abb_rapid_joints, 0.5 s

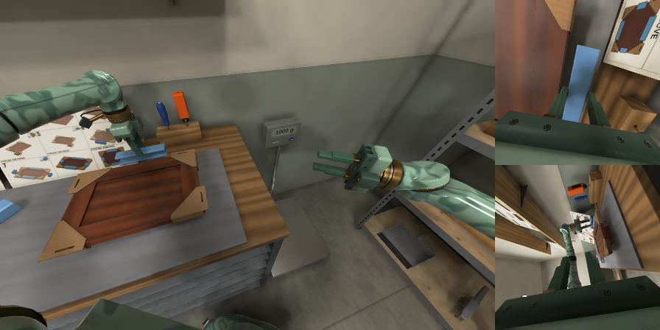R joints 63 57 -66 106 -30 46 -14, 479 -97 217, 9 100 0, -1 0 -100, 30. L joints 103 64 -99 74 125 -103 -18, 526 489 117, 1 0 -100, 87 50 1, 36. Torso joints 306. Base. Head 12 45. Camera 158 17 494, 69 15 -71, 21 -98 0
T_ROB_R: MoveAbsJ [63.3,57.0,-66.3,105.9,-29.9,45.8,-13.5], vmax, fine, tool0;
T_ROB_R: g_MoveTo 30.2;
T_ROB_L: MoveAbsJ [102.8,63.8,-98.7,73.7,125.5,-103.4,-17.8], vmax, fine, tool0;
T_ROB_L: g_MoveTo 36.2;
Set_torso [306.3];
Set_base [0.0,0.0,0.0];
Set_head [12.0,45.1];

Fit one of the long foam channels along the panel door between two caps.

T_ROB_L: MoveAbsJ [101.5,67.3,-99.0,81.6,123.1,-100.8,-14.7], vmax, fine, tool0;
T_ROB_L: g_MoveTo 35.0;
Set_head [11.9,45.1];
